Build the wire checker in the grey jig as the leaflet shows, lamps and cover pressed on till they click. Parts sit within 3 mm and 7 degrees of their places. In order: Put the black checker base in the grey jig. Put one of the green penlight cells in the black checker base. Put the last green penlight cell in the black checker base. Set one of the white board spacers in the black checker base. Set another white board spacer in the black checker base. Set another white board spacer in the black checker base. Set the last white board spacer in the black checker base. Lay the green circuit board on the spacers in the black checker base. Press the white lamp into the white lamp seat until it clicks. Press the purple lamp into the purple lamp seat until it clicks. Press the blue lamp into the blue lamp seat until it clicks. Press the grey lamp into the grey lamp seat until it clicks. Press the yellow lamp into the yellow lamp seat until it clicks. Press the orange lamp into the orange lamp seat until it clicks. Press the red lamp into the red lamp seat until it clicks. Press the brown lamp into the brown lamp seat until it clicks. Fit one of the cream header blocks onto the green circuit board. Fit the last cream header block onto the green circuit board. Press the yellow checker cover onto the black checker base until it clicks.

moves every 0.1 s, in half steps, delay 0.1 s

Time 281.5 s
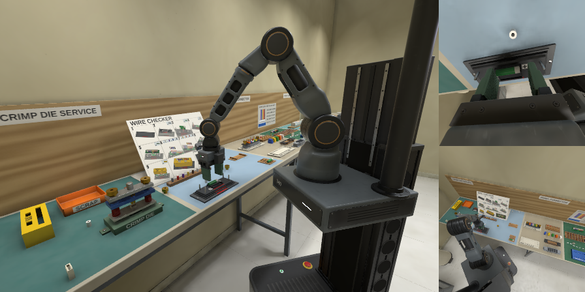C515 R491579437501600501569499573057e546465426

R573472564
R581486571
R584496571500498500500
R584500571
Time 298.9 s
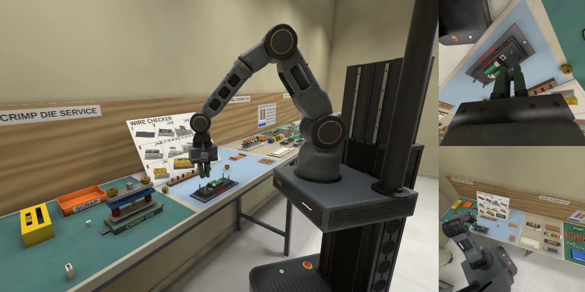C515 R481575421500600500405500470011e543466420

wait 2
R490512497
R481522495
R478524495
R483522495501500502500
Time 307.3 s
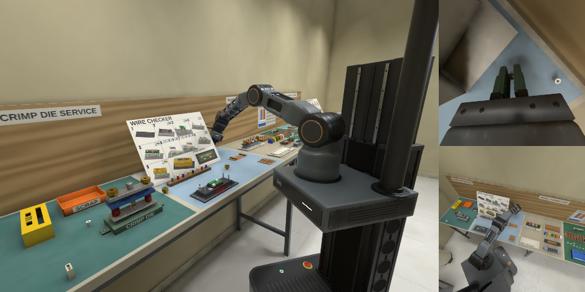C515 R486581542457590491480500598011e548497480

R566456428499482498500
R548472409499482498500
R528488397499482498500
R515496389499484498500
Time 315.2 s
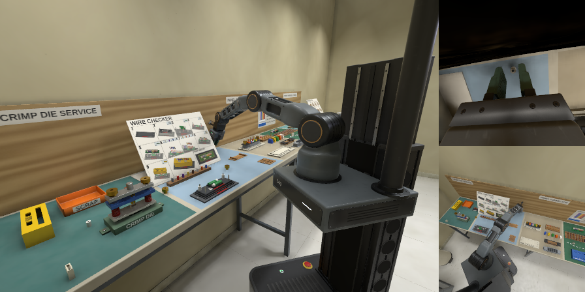C515 R486586568468590529567500574026e544513485

R500530500
R500526500500500500500
R501514502
R500504500
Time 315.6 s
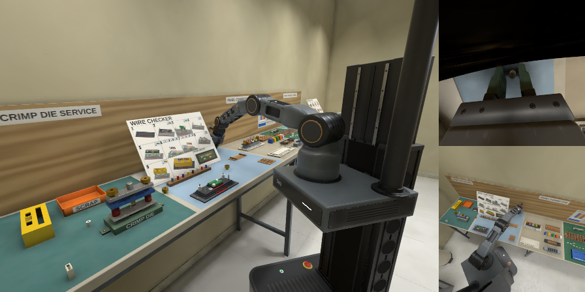C515 R486591568468590529568500574026e543516485

hold
R500500500500500500495
hold
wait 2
R500500500500500500495
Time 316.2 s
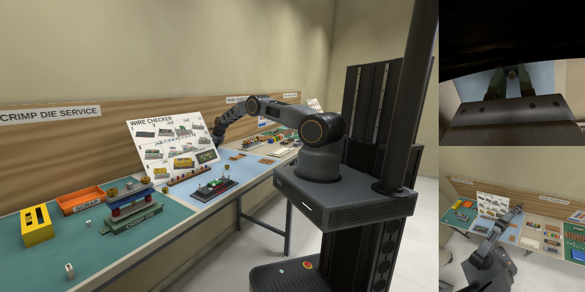C515 R486591568468590530568500574021e543516485

hold
R500500500500500500495
hold
R499500498500500500497
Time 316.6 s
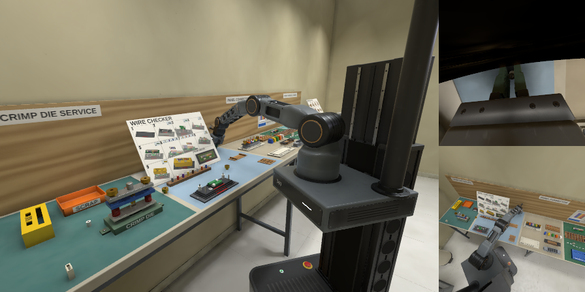C515 R486591568468590530568500574011e543516485

hold
R500500500500500500497
hold
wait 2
R500494500
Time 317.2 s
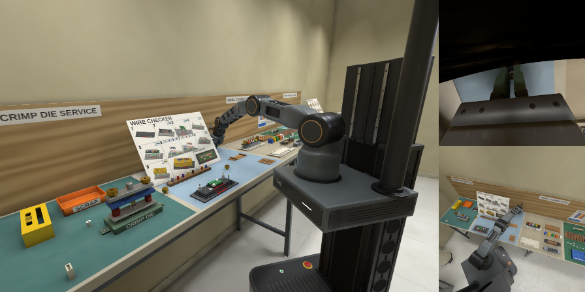C515 R486591568468590530568500574011e543516485

R500484497500502500500
R504462482500508500500
R507442464500518500500
R512432444500526500500
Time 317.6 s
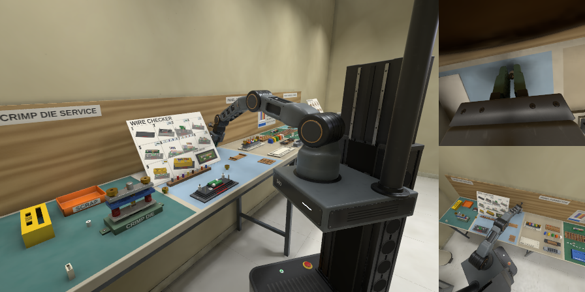C515 R487584564470590532573500568011e544505482

R520436428500528500500
R528454417500530500497
R535472409500530500500
R540488405499530498500
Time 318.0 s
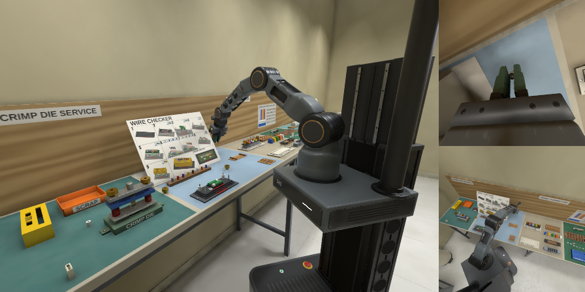C515 R492573547478590538586500551011e547484469

R541498404499528498500
R543502405500528500500
R541502404500528500500
R537502402500528500500
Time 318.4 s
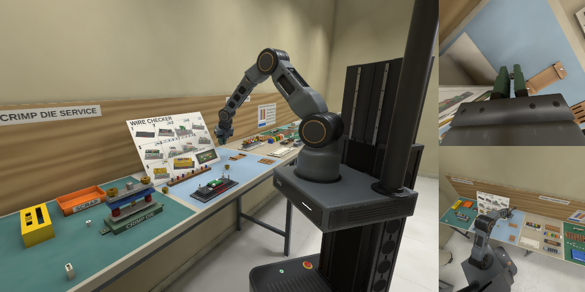C515 R502572525486590542595500531011e551471456

R532502401499528498500
R526502401499528498500
R521504397500528500500
R515504396500530500500
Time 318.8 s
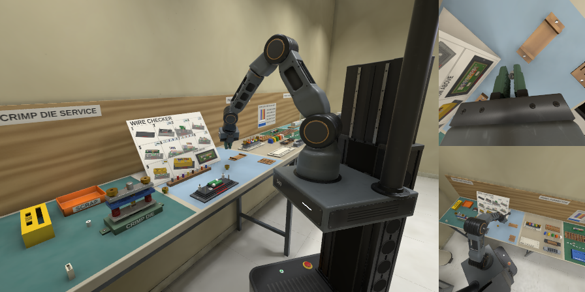C515 R508572503495590544599500511011e555464444

R511502397500530500500
R505502397499530498500
R501502395497530500500
R496502394498528501500
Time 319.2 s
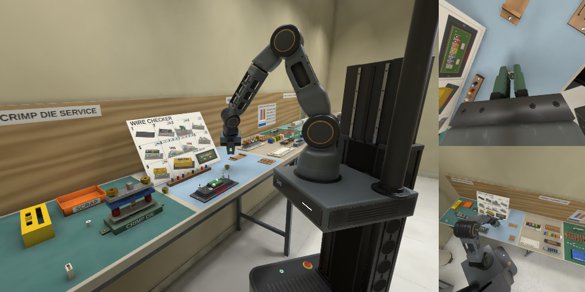C515 R510572480505590544599500488011e556461434

R490502393500528500500
R486502394499528498500
R486502394497528500500
R486502394497528500500
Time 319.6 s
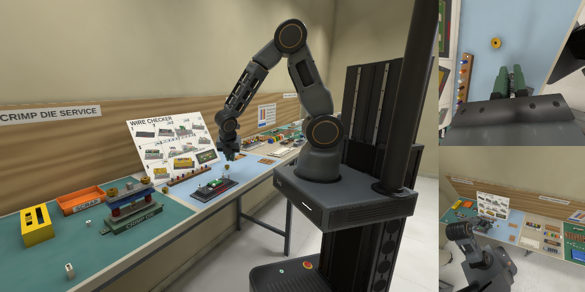C515 R508572457514590542594500467011e554461426

R484502396497528500500
R483502401499528498500
R485504410499524498500
R489512437498516501500
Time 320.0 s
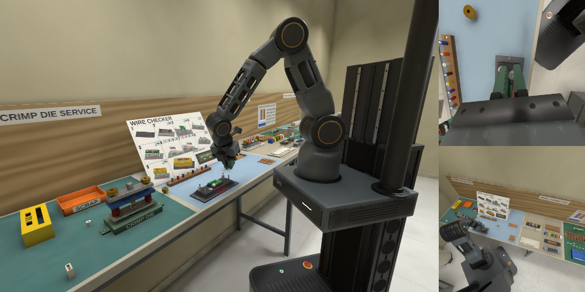C515 R505573435523589538586500449011e549463419

R494520467498510501500
R496516485
R498510494
hold
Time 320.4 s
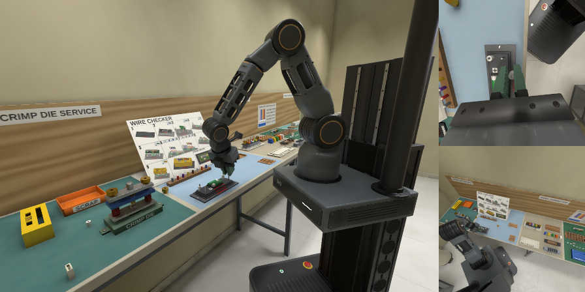C515 R504576431524590537584500445011e546464417

R498502501
hold
hold
hold
R501502517
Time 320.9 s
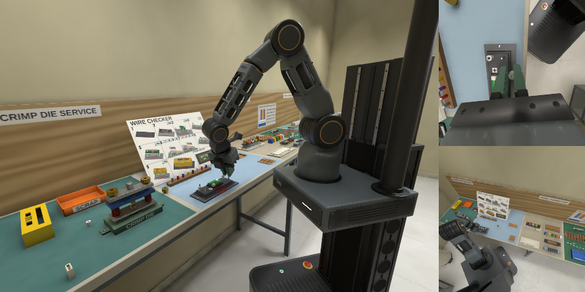C515 R504576431524590537584500445011e546465417

R501506537
R501510543
R501514537
R500526520
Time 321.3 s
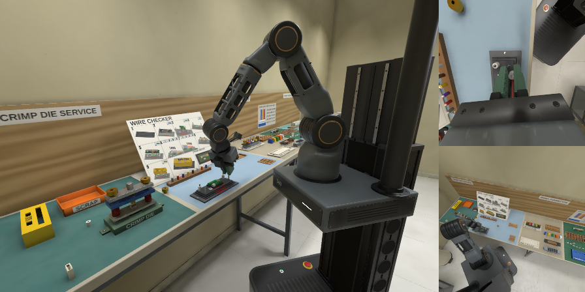C515 R504578438524590537584500445011e544465420

R499538506
R498536501
R500526500
R500514500
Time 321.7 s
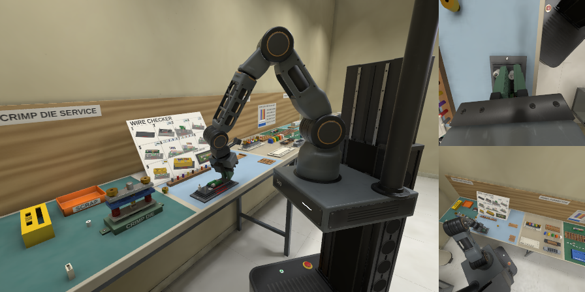C515 R505585440524590537584500445011e539469421

R500504500500500500511
hold
hold
hold
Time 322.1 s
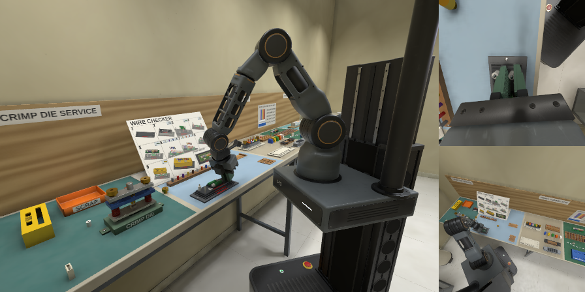C515 R505586440524590537584500445013e539469421

hold
hold
hold
hold
R500480500
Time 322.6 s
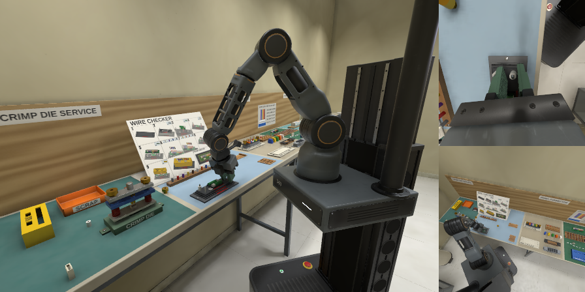C515 R504586440524590537584500445022e539469421

R500460503500498500504
R490452520497492502500
R477456539492484503500
R468464550488478504500
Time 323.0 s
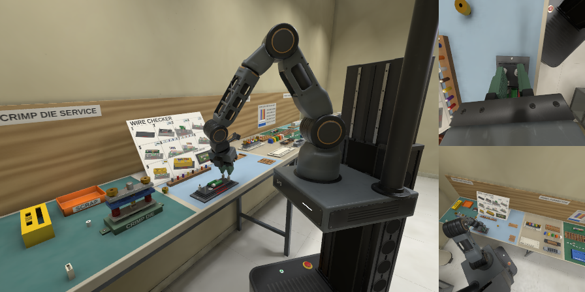C515 R502577444520591536587500451023e546465423

R468472553485472507500
R463474560483470508500
R461476564485472507500
R461480561487474506500
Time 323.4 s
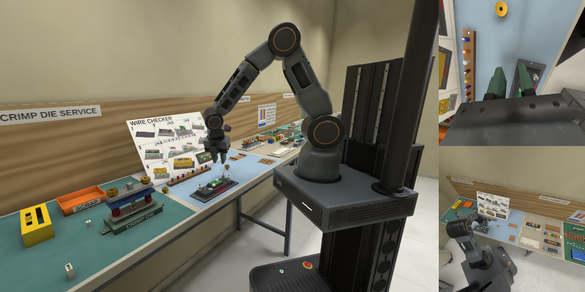C515 R494571457508596527595500470026e549463429

R467484552490476503500
R482490529493486501500
R495496509
hold
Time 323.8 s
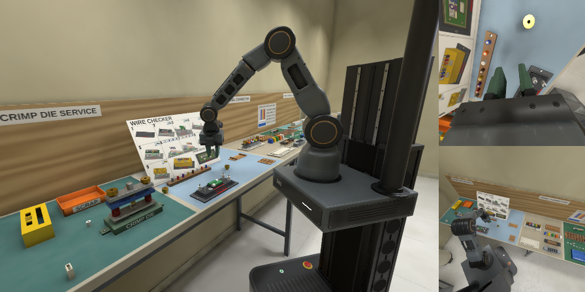C515 R489568464504598522598500481026e548464432

hold
hold
B502500506
B504500516
R499500498 B507500530
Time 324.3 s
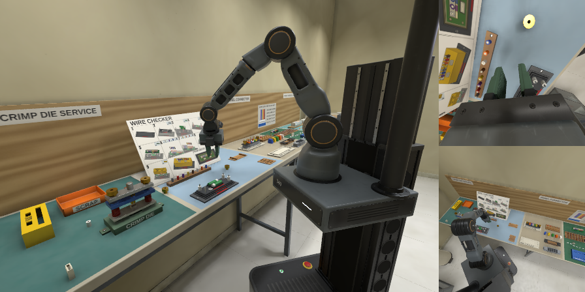C515 R488568463504597522598500482026e547464431

R500500497 B511500542
B514501553
B515501562
R499500498 B517501568
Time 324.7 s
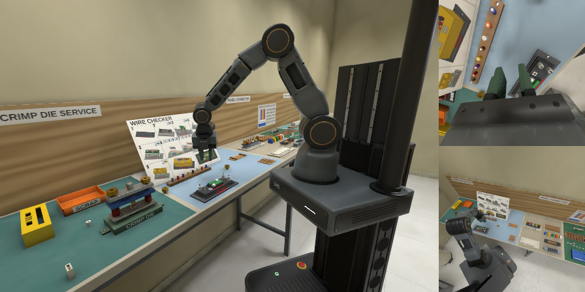C515 R479568446501597522600500495026e541464422

R499500498500498500500 B518501572
B519501576
B520502578
B520502577
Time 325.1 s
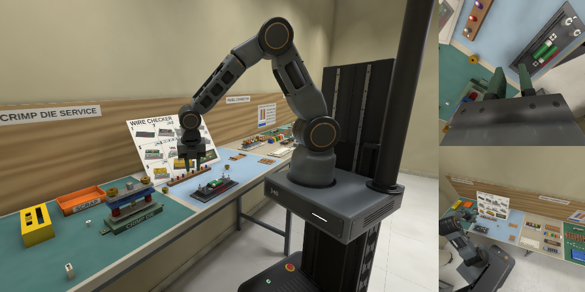C515 R469568417496597522598500518026e535464406

B519502573
B517501568
B516501561
B514501553
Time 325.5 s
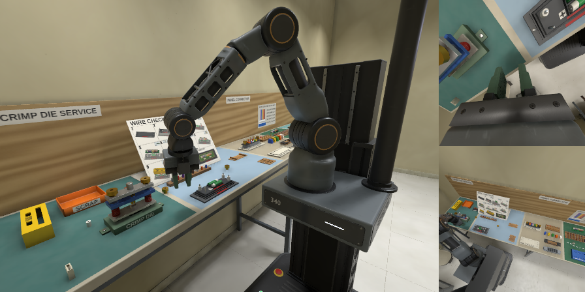C515 R465568387491597521592500539026e533464391

B511501543
B508501532
R500500502 B506501520
R500500502
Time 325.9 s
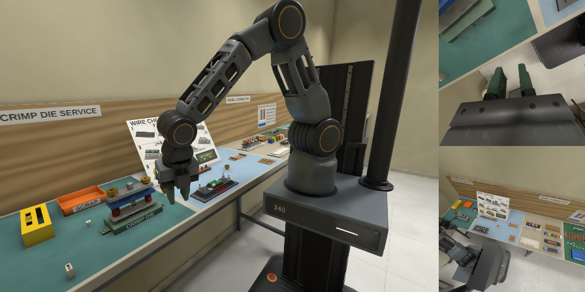C515 R466568370489597519586500550026e532464384

R500500502500502500500 B509500496
B522500487
B537500480
B545499476
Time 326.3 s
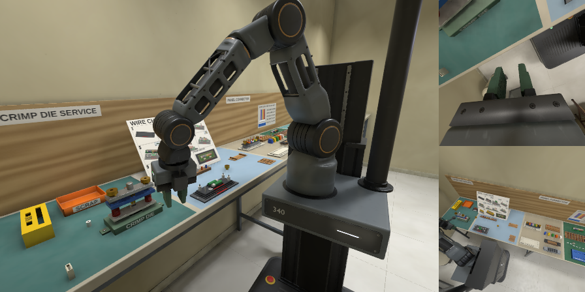C515 R462568366489597520588500548026e526464378

R498500502 B546499475
B538500480
R502498500 B524500489
hold
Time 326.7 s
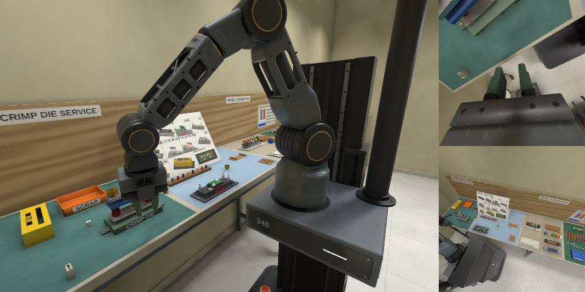C515 R447569359491597521590500543026e514464368

R502498502
hold
hold
hold
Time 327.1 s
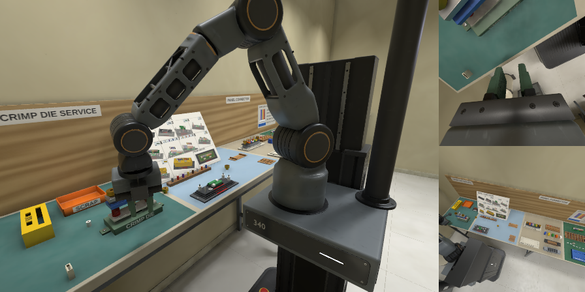C515 R447568360491597520591500542026e514464368

hold
hold
hold
hold
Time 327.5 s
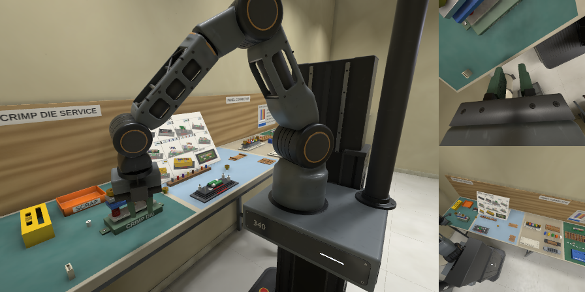C515 R447568359491597520591500542026e514464368

R470506499498494498500
R438512496494488496500
R416516497492484494500
R408514499490482494500
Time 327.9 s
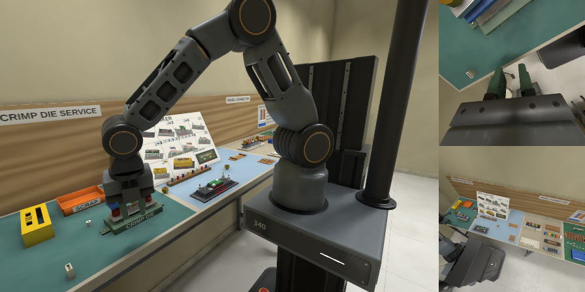C515 R438570358492598517588499548026e505470367

R404514506490480496500
R404514512492482496500
R409510521492484494500
R411506533492484494500
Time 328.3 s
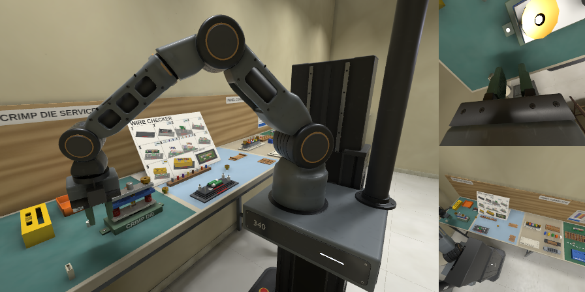C515 R417573360494599509580499559026e491482369

R418506549492482496500
R430510561492482494500
R456518568494484494500
R480524565496486496500
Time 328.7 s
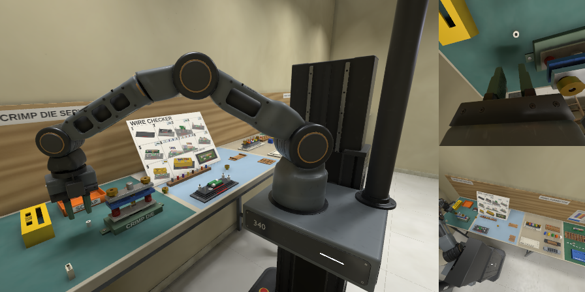C515 R400576372498600502572500570026e480496376

R494526544496492498500
R499526522498496498500
R500518506
R500508500
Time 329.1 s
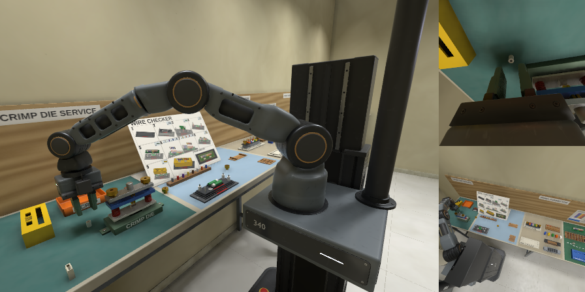C515 R399581380501600500568500574026e478500379

R500504500
hold
hold
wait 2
R492516504
